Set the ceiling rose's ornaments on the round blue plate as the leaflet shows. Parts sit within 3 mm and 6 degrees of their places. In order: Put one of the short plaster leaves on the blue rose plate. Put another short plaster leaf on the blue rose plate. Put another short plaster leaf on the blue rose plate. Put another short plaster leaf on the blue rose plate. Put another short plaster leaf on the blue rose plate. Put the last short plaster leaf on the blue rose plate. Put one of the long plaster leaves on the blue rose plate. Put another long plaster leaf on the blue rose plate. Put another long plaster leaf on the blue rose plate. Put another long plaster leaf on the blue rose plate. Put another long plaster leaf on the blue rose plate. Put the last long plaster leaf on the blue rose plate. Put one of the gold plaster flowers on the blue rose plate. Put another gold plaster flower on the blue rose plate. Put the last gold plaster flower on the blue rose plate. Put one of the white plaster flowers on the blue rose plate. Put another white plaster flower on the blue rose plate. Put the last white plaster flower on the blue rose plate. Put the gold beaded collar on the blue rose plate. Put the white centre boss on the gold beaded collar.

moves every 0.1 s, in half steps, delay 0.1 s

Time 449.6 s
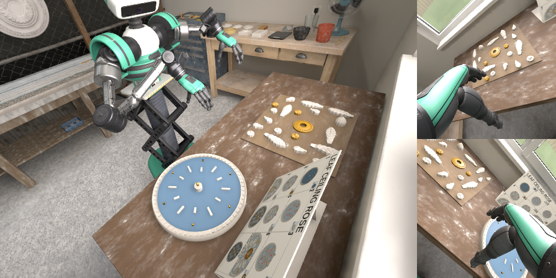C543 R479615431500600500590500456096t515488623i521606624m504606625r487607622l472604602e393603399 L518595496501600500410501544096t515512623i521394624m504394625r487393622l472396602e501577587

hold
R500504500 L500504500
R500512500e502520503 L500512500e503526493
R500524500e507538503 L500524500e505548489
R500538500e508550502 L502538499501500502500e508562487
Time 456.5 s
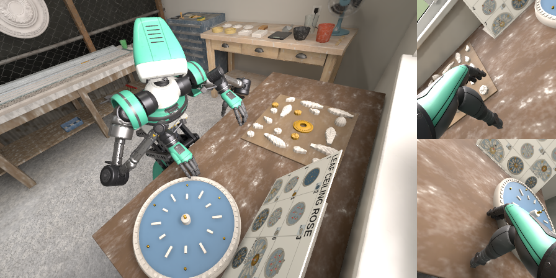C543 R461669386498600500575502433096t515488623i521606624m505608626r494606621l471605602e377667377 L516642435500600499429501570096t515512623i521394624m504394625r487393622l472396602e538642510

Rm491500500r489502500 B502499495
Rr488503500l501500500 B504498493
Rm492497501r487503500 B505497491
Rm493495501r486505499 B505496489
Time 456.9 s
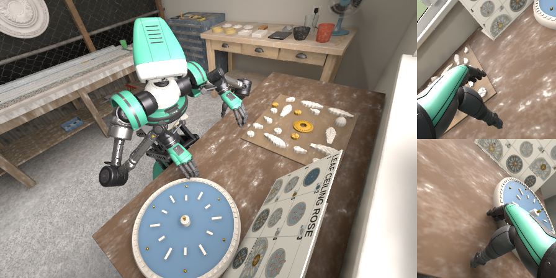C543 R460669384497600500574502433096t515488623i521606624m503612625r494602623l473605602e375667376 L515642432500600499430501572096t515512623i521394624m504394625r487393622l472396602e539642506

Rm494493501r486507498 B506495488
Rm494492502r485509498 B507495486
Rm494491502r485510497 B508495485
Rm494492502r484512496l499497502 B508494484
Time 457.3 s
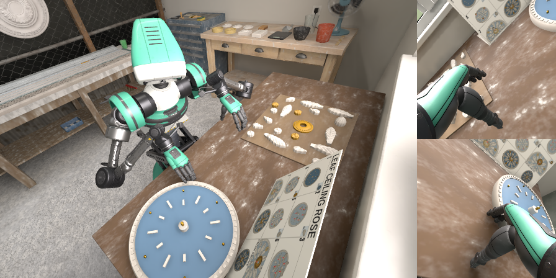C543 R457669379498600501572502431096t515488623i521606624m503610624r491601624l473606601e373667374 L514642425500600499433501574096t515512623i521394624m504394625r487393622l472396602e540642500

Rm494491502r484513495 B508494483
Rm494492503r483514495 B508494482
Rm495492503r484515494l500495503 B509494483
Rm495492503r485516493 B509494483
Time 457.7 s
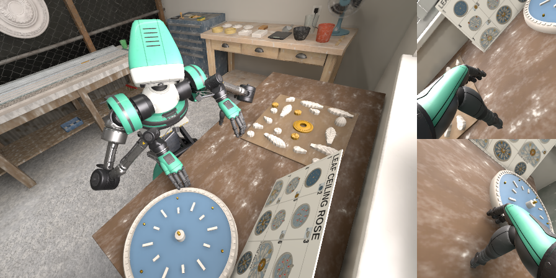C543 R451669372498600501568502427096t515488623i521606624m503608624r486600624l472607601e367667372 L511642415500600499436501577096t515512623i521394624m504394625r488393622l472396602e541642489

Rm496492503r486517492 B508494483
Rr487519492l501494503 B508494484
Rm496492504r487520491l501494504 B508494485
Rr487520491 B507495486
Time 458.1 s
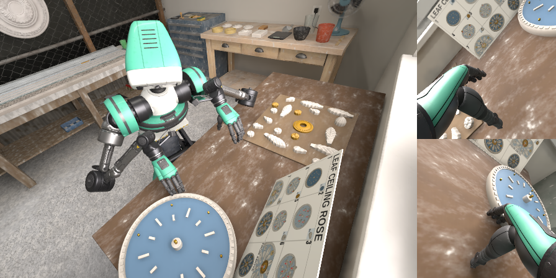C543 R446669366498600502563502423096t515488623i521606624m504607625r484601624l472606601e361667370 L508642405500600499441501581096t515512623i521394624m504394625r487393622l472396602e541642476

Rr488521490 B506496487
Rr488521490l501493504 B506496489
Rr490521490 B505496491
Rm494492503r490520490l501496502 B504497493
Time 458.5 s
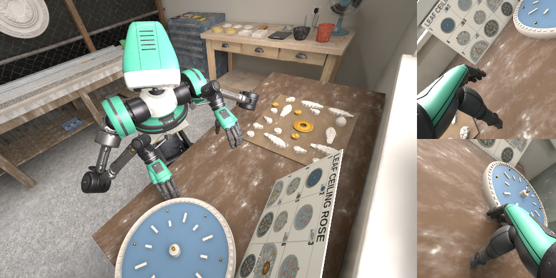C543 R442669362499600501560502420096t515488623i521606624m505607625r483605622l471603603e358667369 L505642400500600499443501582096t515512623i521394624m504394625r487393622l472396602e542642470

Rr492519490 B503498495
Rm493492503r492519490 B502499497
Rr494517491l501502499 B502499496
Rr496516492l499506497 B507496486
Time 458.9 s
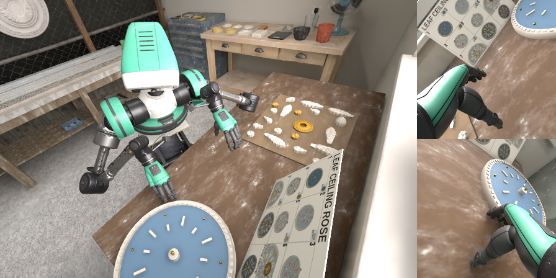C543 R440669360499600502558502419096t515488623i521606624m505607625r482610620l473598606e356667368 L504642397500600499445501583096t515512623i521394624m504394625r487393622l472396602e541642465

Rm492492503r497515493l499506497 B514490472
Rr497514494l499504498 B518486463
B517487465
Rr496513494 B511493479
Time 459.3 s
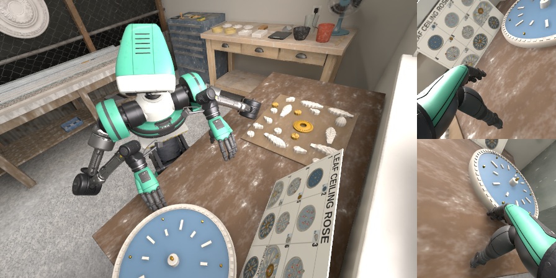C543 R430669350499600501551502414096t515488623i521606624m505602626r485611620l472604602e349667366 L497642382500600499452501588096t515512623i521394624m504394625r488393622l472396602e540642451

Rm492499502r497512495
Rm491502502r498511495
Rm492502502
Rm493502502r499507497
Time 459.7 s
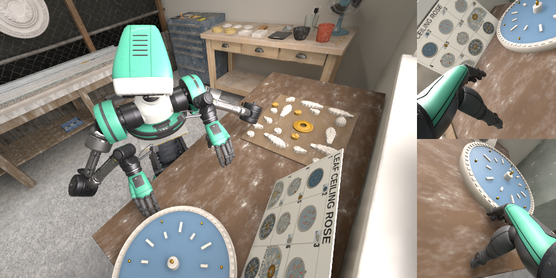C543 R428669347499600502548502412096t515488623i521606624m503602625r483613619l472604602e345667366 L495642378500600499454501589096t515512623i521394624m504394625r487393622l472396602e540642442

Rm493503502r500506498
Rm494504502r501505498
Rm494505502r502504498
Rm495506502r502503499
Rm495507501r502502499
R501504494500500500500r502501500e501500497
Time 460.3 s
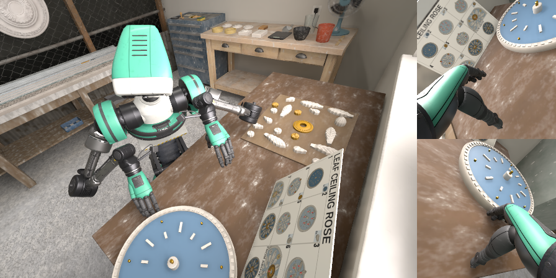C543 R427669347499600502548502412096t515488623i521606624m503602626r486613620l472604602e345667365 L495642378500600499454501589096t515512623i521394624m504394625r487393622l472396602e540642442

Rm495508501r502500500 Le500500500
Rr502500500 Li501500500r500513502l500503502
Rm497510498r502501499e503506493 Li502500500m501500500r500540494l502524507e501506494
Rm498509497r502500500e508512487 Li502500500m502500500r502560468l506556494e504508488
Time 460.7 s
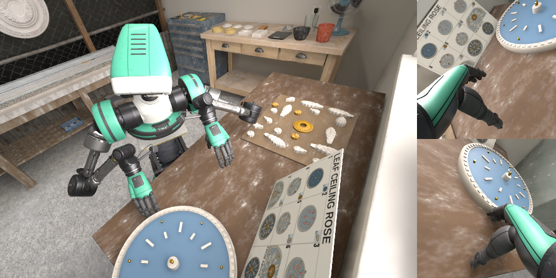C543 R427668347500600500548500412096t515488623i521606624m500603628r487610621l472604602e344666367 L495642377500600500454500589096t515512623i521394624m504394625r488397622l472396603e539641444

Rr501497501e515522480 Lr503549450l507560465e505516482
Rm501507497e515522480 Lr503522455l504536454e507510481
Rm500507497r501496501e515520480 Ll501507468e507510481
Rm500508496e515520480 Ll500499487e505510482
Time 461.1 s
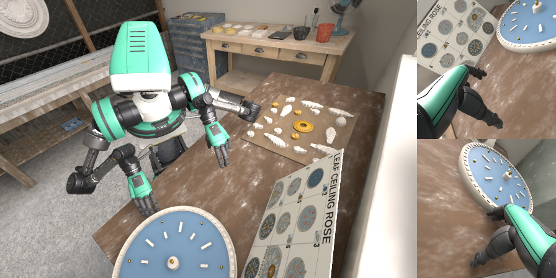C543 R427669347499600501548501412096t515488623i521606624m500605627r487609621l472604602e343665368 L495642377500600500454501589096t515512623i523394624m506394625r490460575l479463574e539640445

Rm501509496e515520480 Lr500500497e506510484
Re515520480 Ll501500497e513492491
Rm502510497e515520480 Le524468503
Rm502510497e515520480 Le533442516
Rm503511497e515520480 Le541418528
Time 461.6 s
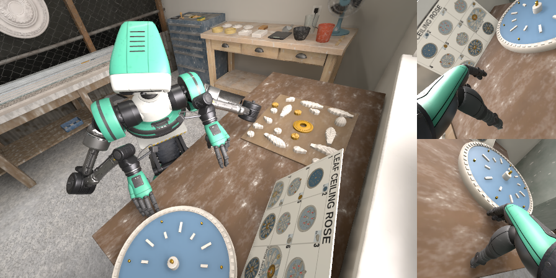C543 R427669347499600501547501412096t515488623i521606624m502605625r488607621l472604602e343665368 L495642377500600500454501589096t515512623i523394624m506394625r490460566l479461560e539640445

Rm503511497e515520480 Le544394540
Rm504511497e515520480 Le544392540
Rm504511497e515520480 Le543390543
R504502495503498501500m505511497e515520480 Le545386545
Rm505512497e515520480 Le543386546
Re513518479 Le543384546
Rm505512497e510516479 Le543384546
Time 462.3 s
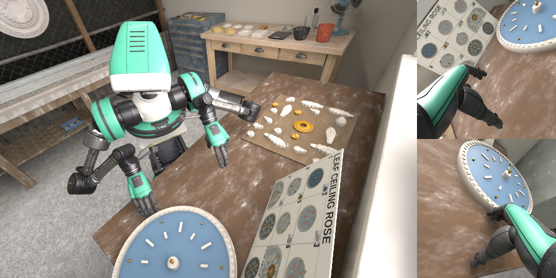C543 R427669347499600501546502411096t515488623i521606624m503606626r488607621l472604602e344665368 L495642377501600500454501589096t515512623i523394624m506394625r490460566l479461560e539640445

Rm505512497e510516479 Le543384546
Rm506512497e510516479 Le543384546
Re510516479 Le543384546
Rm506512497e510516479 Le543384546
R505504497e510516479 Le543384546
Re510516479 Le543384546
Re510516479 Le520460515
Re510516479 Le520460515
R505496497509496503500m506512496e523510466 L499502491t500495501i500508501m500505500e543386539
R505476497521496510500e537486437 L493502478500502500500t500490501i500514501m500511500e550312553
R507454496529494514500e535440419 L492494462501502502500t500489501i501514500m500512500
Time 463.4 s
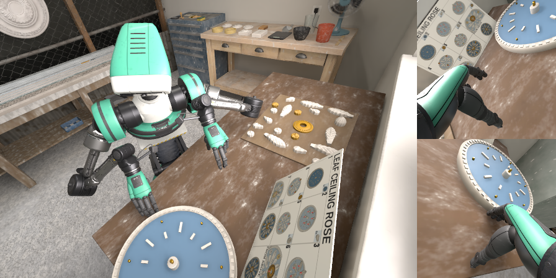C543 R426668347498600506546506412096t515488623i521606624m505608625r488607621l472604602e345666366 L494644376502600500455501589096t515509624i523400625m506397625r490460566l479461560e541635446

R507428496526494514500e516392424 L483484439498502504500t500487500i501511500m500512500
R501418497519498511500e506382438 L471498425499506503500t500488500i500505500m500512500
R499412496m498498501e503392455 L461504413499508503500t500489500i500506500m500510500
R485412496503502501500m495491503e483402475 L459502407498510501500t500494500i500505500m500505500
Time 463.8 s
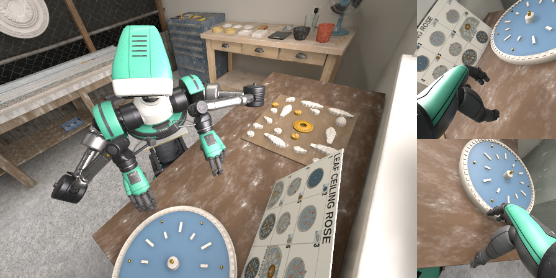C543 R427651347488597521546524415096t515488623i521606624m509617623r488607621l472604602e350643348 L488642360500600500459500591062t515492624i524414625m506415625r490460566l479461560e541616437

R454420500499506498500m495490503e445408501 L460500404498510501500t500497500i500502500
R427430506496510498500e414414526 L458498405497510499500t500489499i499505500m500505499r500500498l500499498
R413440508493512497500e406430546 L456500406499510498500t500499500i500501500m500501500r499500500l500499500
R411444507493514497500e409450559 L458500405498510501500t500502500r500500501l500500501
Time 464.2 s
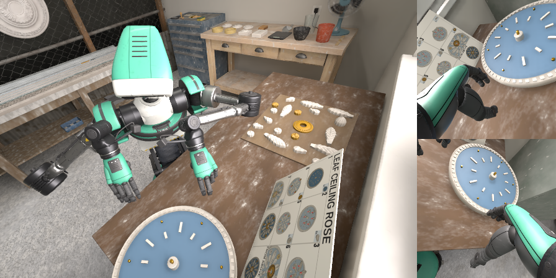C543 R414636347491598519541521411096t515488623i521606624m504607625r488607621l472604602e335625352 L480642340500600501466499594049t515484624i523419625m506419625r490460565l479460559e531616420

R409448508493514497500 L458502405498510501500r500500501
R406454508493514497500 L459502407497510499500i500499500
R404460507493514497500 L459502407497510499500
R404462507492514498500e417456631 L460500404498508501500
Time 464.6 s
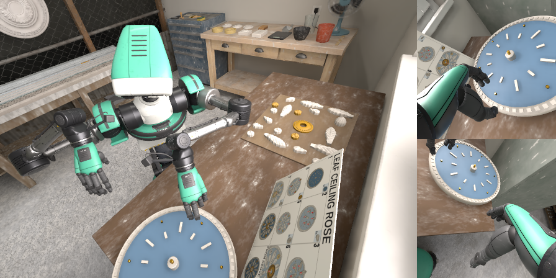C543 R397627348494599515533516407096t515488623i521606624m504607626r488607621l472604602e320619365 L473642322500600501472499596056t515488624i524418625m506417625r490460566l479461560e521615410

R402466508492514498500e431464645 L458502405498508501500
R400470509493514497500 L460506409497510499500
R397476509493516497500 L461512413497510499500e407486462
R402482508492516498500 L467520426497508499500e412482470
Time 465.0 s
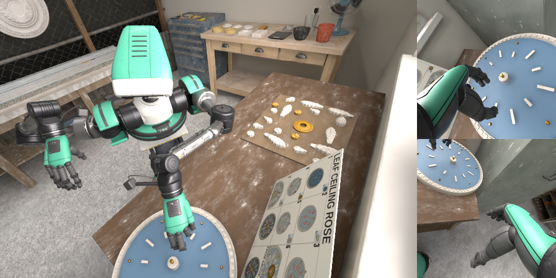C543 R376620349497600509523510403096t515488623i521606624m504607626r488607621l472604602e305612395 L464643302500600501478498598056t515488624i524418625m506417625r490460566l479461560e504614399

R408488507492514498500 L476528446e432490481
R421494505493512497500 L485532464497502499500e454502490
R440496504494510499500 L492528481e478508496
R462498504 L497522492498502501500e496510498
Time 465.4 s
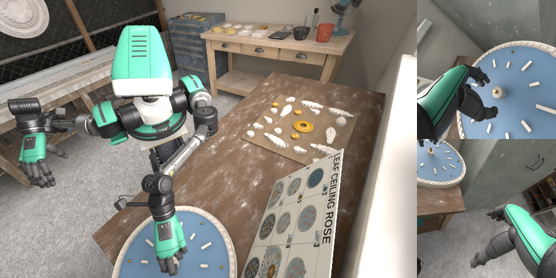C543 R357618350500600504514504401096t515488623i521606624m504607626r488607621l472604602e302616419 L460649291500600501481499598056t515488624i524418625m506417625r490460566l479461560e488611394

R482498502498502501500 L498510497
hold
R500500500
hold
L499504498499500498500t500499500
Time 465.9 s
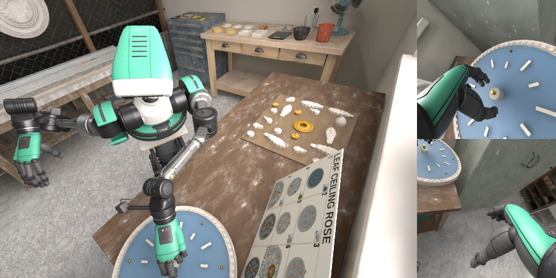C543 R354617350500600503512503401096t515488623i521606624m504607626r488607621l472604602e303618423 L460651291500600500482500598056t515488624i524418625m506417625r490460566l479461560e487613394

L497514492t500492500i500503500m500503500r500500499l500500499
L495524489497502499500t500498500i500502500m500502500r499500500
L496528491t500495500i500503500m500503500r499500500
L498528497t500502500i500501500r500500501
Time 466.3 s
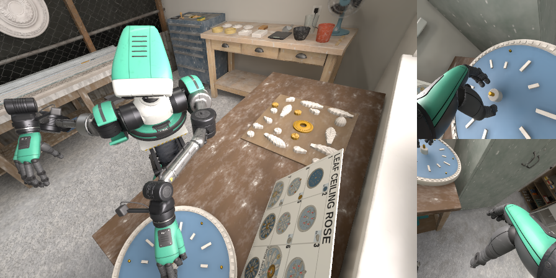C543 R354617350499600503512503401096t515488623i521606624m504607626r488607621l472604602e303618423 L459654289500600499483501599050t515484624i524420625m506419625r490460566l479461559e485615393

L500524500
L501518502
L500514500
L500508500
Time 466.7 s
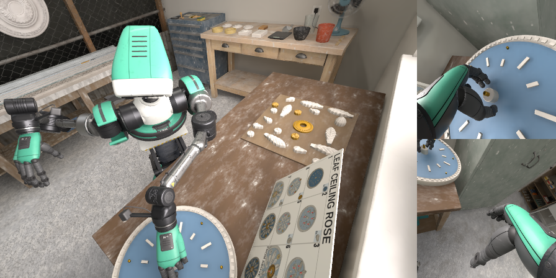C543 R354617350499600503512503401096t515488623i521606624m504607626r488607621l472604602e303618423 L459659289500600499483501599050t515485624i524421625m506421625r490460566l478461559e486617393

hold
hold
Lt500498500i500502500m500502500
Lt500492500i500508500m500508500
Lt500488500i500512500m500512500
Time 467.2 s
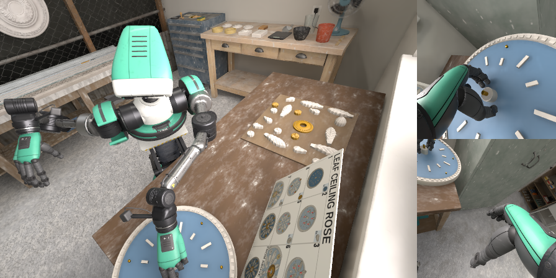C543 R354617350499600503512503401096t515488623i521606624m504607626r488607621l472604602e303618423 L459660289500600499483501599048t515485624i524422625m506422625r490460566l478461559e486618393

Lt500489500i500512500m500512500
Lt500491500i500505500m500505500
Lt500501500
L500500500t501489497i499506498m500506497r500500498
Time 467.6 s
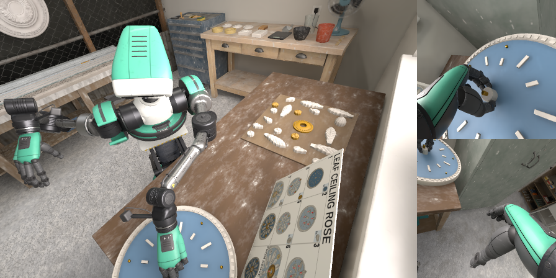C543 R354617350499600503512503401096t515488623i521606624m504607626r488607621l472604602e303618423 L459660289500600499483501599027t515475625i524433626m506433626r490460566l478461559e486618393

Lt502475491i498513496m500513494r500500497l501500497
Lt503468487i498516495m500516493r500500497
Lm500514494r500500497
Lt503468488i498516495m499516494r500500497l501499498
Lt503470488r500500497l501499498
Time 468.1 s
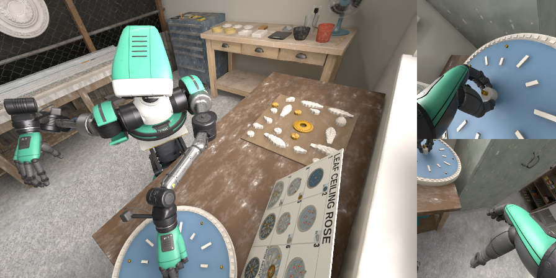C543 R354617350499600503512503401096t515488623i521606624m504607626r488607621l472604602e303618423 L459660289500600499483501599023t515473624i524435625m506434625r490460563l479461556e486618393

Lt503472490i498514496m499514495r500500497l500500498
Lt503471489r500500497l500500498
L501498504500502500500t504465485i497517494m500517493l500500498
L502498511t504464484i497518493m500517492r500499498l500499498
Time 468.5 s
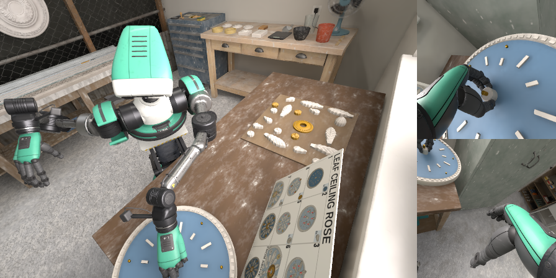C543 R354617350499600503512503401096t515488623i521606624m504607626r488607621l472604602e303618423 L459660289500600499484501599023t515472624i524435625m505435625r490460559l479460553e486618393

L506498520500504500500t504462483i497521492m500521491
L510498532502506499500t504463484i497523492r500499499l500499499
L513498544502508499500t503466485m500523490r500499499l500499499
L514498556503512501500i494527490m499525488
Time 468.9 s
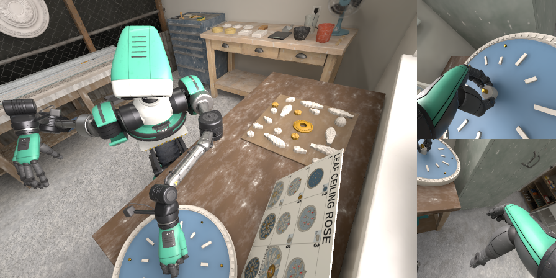C543 R354618349500600503512503401096t515488623i521606624m504607626r488607621l472604602e303618423 L460660293501600497488503599022t519468623i527431626m507432626r490459557l478459551e495618395

L516500564503512501500t501466484i494525492m499524490r499499499e572496529
L517500565504512499500
L519498567504514499500
L516500566504514499500t499467484i494527490r500498499
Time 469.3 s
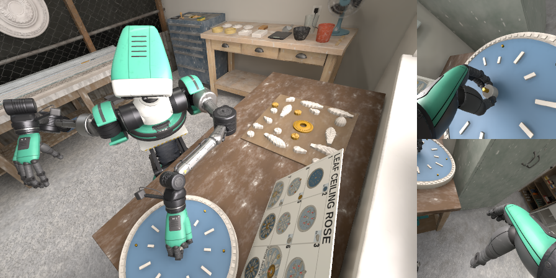C543 R354618350500600503512503401096t515488623i521606624m504607626r488607621l472604602e303618423 L463660304501600497497503600022t521467623i527430627m507432627r490458556l478458551e510617402

L517500565504514499500
L516500564506514501500
L515500558506512501500t496468485m498524489
L513500552506510501500
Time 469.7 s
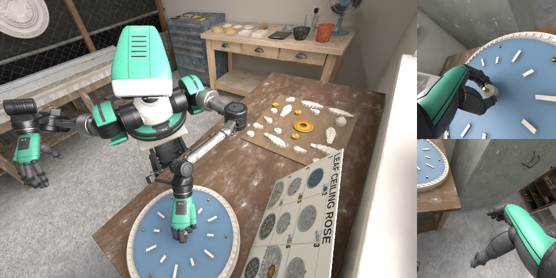C543 R354618350500600503512503401096t515488623i521606624m504607626r488607621l472604602e303618423 L465660315501600497506503600022t522467623i526429627m507432627r490457556l478458551e520618409

L511500541504508499500
L508500530504506499500
Lt494468484
hold
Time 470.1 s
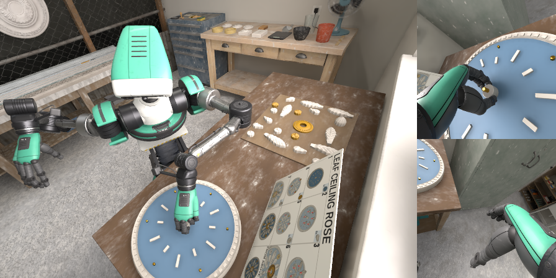C543 R354618350499600503512503401096t515488623i521606624m504607626r488607621l472604602e303618423 L467660320501600498509502600022t522467624i525429627m507433627r490457556l478458551e523619412

hold
hold
L503500515503504501500t493467484i496527491m499522489e508494509
L507500524503508501500
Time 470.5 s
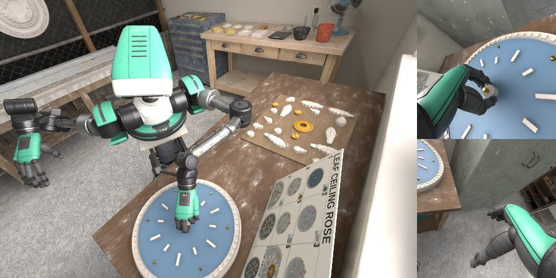C543 R354618350499600503512503401096t515488623i521606624m504607626r488607621l472604602e303617423 L467660320501600498510502600022t522468624i525429626m507433627r490457556l478458551e523619412

L510500537503512501500
L512500547503516501500t491468484i495527491m498523489
L515500558503520501500
L516500564504522499500
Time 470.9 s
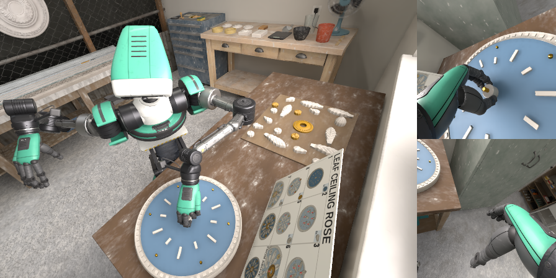C543 R354618350499600503512503401096t515488623i521606624m504607626r488607621l472604602e303617423 L468660326501600497517503598021t523467623i527429627m505433626r490457556l478458551e527618416

L517500565504524499500
L517500565503524501500
L519498567503526501500t489469484
L519498567504526499500
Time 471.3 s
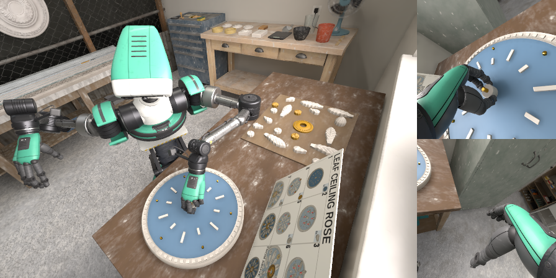C543 R354618350500600503512503401096t515488623i521606624m504607626r488607621l472604602e303617423 L471661338500600497532503595019t522466623i528429627m503434626r490457556l478458551e534620425

L519500567504524499500e527498551
L516500564504524499500t488471485m503523489
L513500559504522499500
L511500553503520501500
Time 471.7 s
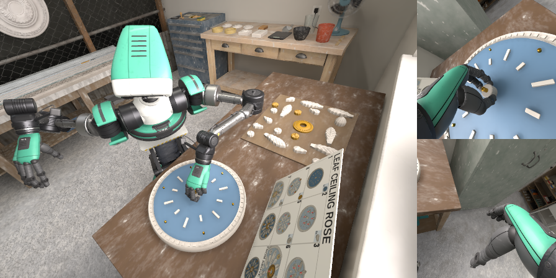C543 R354618350499600503512503401096t515488623i521606624m504607626r488607621l472604602e303617423 L475661349501600497546502589019t522465623i528429627m503433626r490457556l478458551e540620435

L509500542503516501500
L507500532504512499500t486471485
L503500522
hold
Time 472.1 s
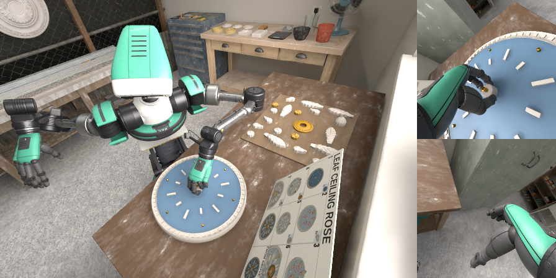C543 R354618350499600503512503401096t515488623i521606624m504607626r488607621l472604602e303617423 L476661355501600497552502585019t522465623i529429627m503433626r490457556l478458551e543621442

hold
hold
L495500503t492477489i494520494m502519491
L490500499t495492498i498507499m501506498
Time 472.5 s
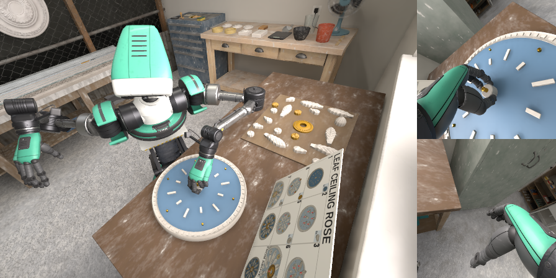C543 R354617350499600503512503401096t515488623i521606624m504607626r488607621l472604602e303617423 L477661356501600497552502585019t523466623i529430627m503434626r490457556l478458551e543621442

Lt499500500i500499500m500499500
Lt499500500i501498500m500497501
Lt499500499i501497500m500497500
L494500502t499501500i500497500m500497500
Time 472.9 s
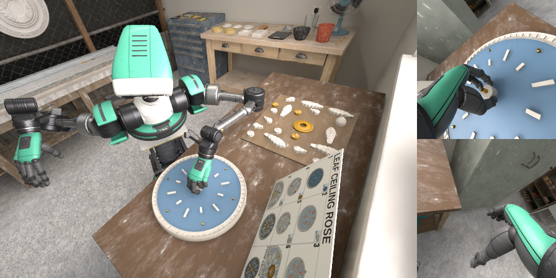C543 R354617350499600503512503401096t515488623i521606624m504607626r488607621l472604602e303617423 L476661356501600498553501585025t523469623i529428626m502431627r490457556l478458551e542621441

Lt499505500i499495500m501495500r500501501l500501501
Lt496513501i497493499m501490499r500501502
Lt494515501i497495499m503491499r500502506l501502505
Lt495510500i497498499m503496499r500501504l501501504
